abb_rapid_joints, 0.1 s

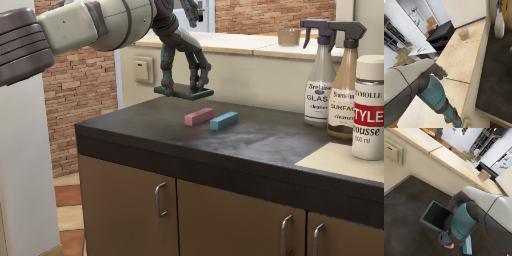R joints -27 133 79 106 97 -59 23, 756 -94 1068, 0 0 -100, 79 62 0, 75, tips 22 9 153, 30 104 154, 6 104 154. L joints 140 50 -68 102 77 -97 48, 758 232 1196, 0 0 -100, -100 0 0, 119, tips 22 14 152, 30 -130 154, 6 -130 154. Torso joints 288. Camera 593 -1562 1385, 12 95 -28, 99 -13 -4
T_ROB_R: MoveAbsJ [-27.2,133.2,79.0,105.7,96.6,-59.0,22.9], vmax, fine, tool0;
T_ROB_R: g_MoveTo 74.8;
T_ROB_R: Set_thumb [21.6,9.0,153.3];
T_ROB_R: Set_index [29.8,104.0,154.4];
T_ROB_R: Set_middle [5.8,104.3,154.1];
T_ROB_L: MoveAbsJ [140.1,50.2,-67.9,102.0,76.8,-97.0,48.3], vmax, fine, tool0;
T_ROB_L: g_MoveTo 119.0;
T_ROB_L: Set_thumb [21.5,13.6,151.9];
T_ROB_L: Set_index [29.9,-129.6,153.6];
T_ROB_L: Set_middle [5.8,-130.1,154.5];
Set_torso [288.0];

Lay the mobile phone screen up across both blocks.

T_ROB_R: MoveAbsJ [-29.5,132.1,80.2,99.4,101.5,-59.2,9.6], vmax, fine, tool0;
T_ROB_R: g_MoveTo 60.4;
T_ROB_R: Set_thumb [22.3,26.0,152.4];
T_ROB_R: Set_index [29.7,93.4,153.8];
T_ROB_R: Set_middle [5.8,97.0,153.2];
T_ROB_L: MoveAbsJ [140.2,50.2,-67.8,102.0,76.9,-97.2,48.2], vmax, fine, tool0;
Set_torso [286.7];
